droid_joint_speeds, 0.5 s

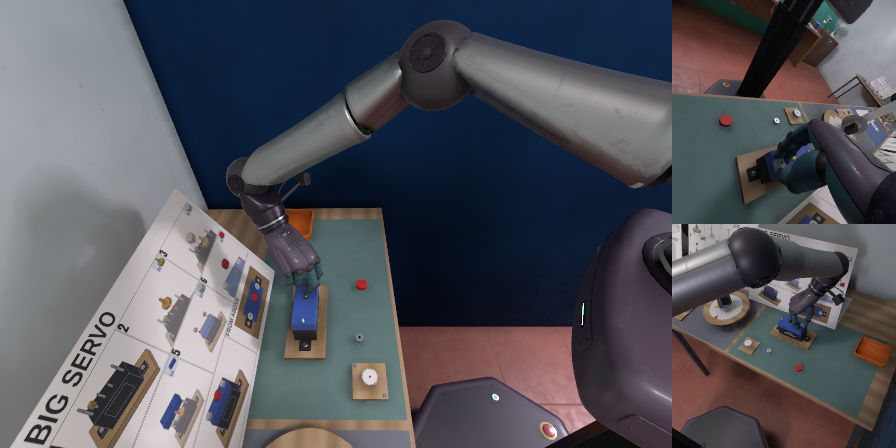R joints 3 84 34 48 -21 88 -151, 554 122 91, 0 1 -100, -99 14 0, 8, tips 14 35 124, 24 58 125, 6 59 125, -10 43 56, -22 42 51. Torso joints 791. Base. Camera 257 384 616, 46 -57 -69, -79 -61 -3

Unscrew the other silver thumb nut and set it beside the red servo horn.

[-0.01, 0.00, -0.01, 0.00, -0.02, 0.01, -0.03, 0.92, 0.000, -0.041, 0.014, 0.004, 0.018, 0.006, 0.001, 0.023, 0.009, 0.000, 0.000, 0.000, 0.000, 0.000, 0.000, 0.000, 0.000, 0.000, 0.000]
